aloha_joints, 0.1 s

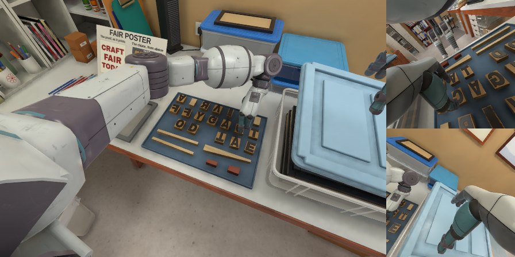R joints 92 49 -54 124 58 -99 60, 651 -167 1198, 0 0 -100, 100 0 0, 119, tips 21 -14 152, 30 130 154, 6 130 155. L joints 88 23 -81 66 103 -105 -124, 691 92 858, -3 0 -100, 98 19 -3, 37, tips 22 -19 153, 21 -97 155, 8 -54 93. Torso joints 505. Camera 163 37 1466, 52 30 -80, 50 -87 0
[1.529, 0.398, -1.413, 1.153, 1.792, -1.836, -2.165, 0.31, 0.022, -0.019, 0.153, 0.021, -0.097, 0.155, 0.008, -0.054, 0.093, 1.602, 0.862, -0.937, 2.158, 1.006, -1.734, 1.054, 1.00, 0.021, -0.014, 0.152, 0.030, 0.130, 0.154, 0.006, 0.130, 0.155, 0.505]

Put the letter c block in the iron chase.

[1.526, 0.392, -1.413, 1.129, 1.785, -1.835, -2.182, 0.31, 0.022, -0.019, 0.153, 0.021, -0.097, 0.155, 0.008, -0.054, 0.093, 1.602, 0.862, -0.937, 2.157, 1.006, -1.733, 1.054, 1.00, 0.021, -0.014, 0.152, 0.030, 0.130, 0.154, 0.006, 0.130, 0.155, 0.505]
